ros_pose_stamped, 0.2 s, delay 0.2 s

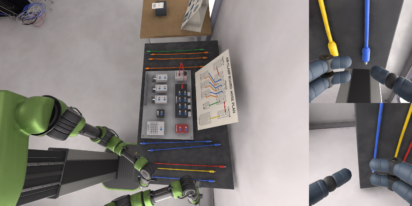R 691 -75 908, 35 9 -93, -6 100 8, 24, tips 0 -21 130, 12 20 131, -12 20 131. L 325 -22 866, -31 7 -95, -11 -99 -4, 24, tips 0 21 130, 12 -20 130, -12 -20 130. Base. Camera 534 102 2014, -12 33 -94, 99 5 -11
right_pose: {position: {x: 0.6907, y: -0.0754, z: 0.9081}, orientation: {x: -0.024, y: 0.983, z: 0.044, w: 0.178}}
right_gripper: {position: 0.0239}
right_thumb: {thumb_x: 0.0000, thumb_y: -0.0207, thumb_z: 0.1297}
right_index: {index_x: 0.0115, index_y: 0.0204, index_z: 0.1310}
right_middle: {middle_x: -0.0115, middle_y: 0.0201, middle_z: 0.1308}
left_pose: {position: {x: 0.3251, y: -0.0219, z: 0.8658}, orientation: {x: -0.986, y: 0.050, z: 0.158, w: 0.027}}
left_gripper: {position: 0.0244}
left_thumb: {thumb_x: 0.0000, thumb_y: 0.0214, thumb_z: 0.1296}
left_index: {index_x: 0.0115, index_y: -0.0202, index_z: 0.1305}
left_middle: {middle_x: -0.0115, middle_y: -0.0201, middle_z: 0.1304}
base: {forward: 0.0000, left: 0.0000, turn_left: 0.000}

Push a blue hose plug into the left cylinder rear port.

right_pose: {position: {x: 0.6911, y: -0.0712, z: 0.8985}, orientation: {x: -0.046, y: 0.983, z: 0.036, w: 0.172}}
right_gripper: {position: 0.0241}
right_index: {index_x: 0.0115, index_y: 0.0210, index_z: 0.1304}
right_middle: {middle_x: -0.0115, middle_y: 0.0198, middle_z: 0.1301}
left_pose: {position: {x: 0.3193, y: -0.0204, z: 0.8587}, orientation: {x: -0.983, y: 0.047, z: 0.171, w: 0.036}}
left_gripper: {position: 0.0250}
left_thumb: {thumb_x: 0.0000, thumb_y: 0.0219, thumb_z: 0.1299}
left_index: {index_x: 0.0115, index_y: -0.0207, index_z: 0.1307}
left_middle: {middle_x: -0.0115, middle_y: -0.0198, middle_z: 0.1303}
